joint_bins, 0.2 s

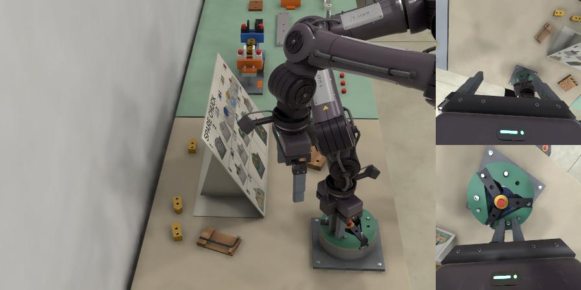R joints 74 16 -105 100 -73 -18 152, 361 -18 89, 0 0 -100, -35 94 0, 15. L joints 124 19 -116 92 -76 31 159, 506 81 367, 0 0 -100, 0 -100 0, 110. Torso joints 890. Base. Camera 757 979 1161, -10 -79 -61, -98 16 -5

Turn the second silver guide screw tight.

130 129 128 129 127 129 124 52 128 128 128 128 128 128 128 255 128 128 128 128
